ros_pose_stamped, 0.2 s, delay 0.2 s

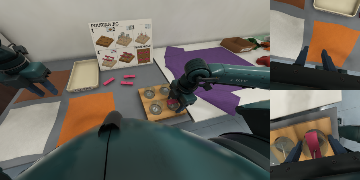R 286 -252 51, 0 0 -100, -100 -3 0, 73. L 381 280 162, 0 0 -100, 0 -100 0, 39. Base. Head -12 52. Camera 103 -15 446, 61 -12 -78, -20 -98 0
right_pose: {position: {x: 0.2864, y: -0.2517, z: 0.0507}, orientation: {x: -0.718, y: 0.696, z: -0.001, w: 0.000}}
right_gripper: {position: 0.0725}
left_pose: {position: {x: 0.3811, y: 0.2799, z: 0.1622}, orientation: {x: -1.000, y: 0.000, z: -0.001, w: 0.002}}
left_gripper: {position: 0.0390}
base: {forward: 0.0000, left: 0.0000, turn_left: 0.000}
head: {pan: -0.201, tilt: 0.900}

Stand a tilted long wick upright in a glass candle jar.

right_pose: {position: {x: 0.2864, y: -0.2517, z: 0.0577}, orientation: {x: -0.718, y: 0.697, z: -0.001, w: 0.001}}
right_gripper: {position: 0.0728}
head: {pan: -0.199, tilt: 0.899}
